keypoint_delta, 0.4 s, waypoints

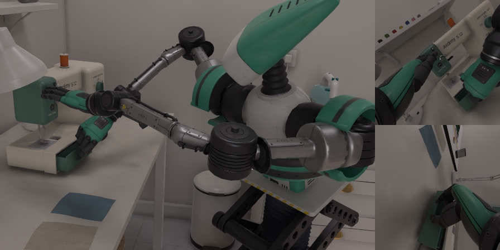R -298 508 1134, -53 84 14, -24 1 -97, 19, tips 14 23 124, 15 69 125, 6 45 63, -10 42 56, -22 42 51. L -312 369 1052, -47 82 33, 67 58 -47, 29, tips 55 -104 75, 26 -141 101, 4 -154 100, -18 -144 97, -40 -123 85. Camera 554, 2 33 94, 100 -5 0

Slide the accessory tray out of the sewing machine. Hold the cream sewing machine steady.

R511497497501499506499499497t500497500i500503500m500500500r500500500l501499501 L511499498498498502504503497t500500501i501497497m499500500r500500500l500500500
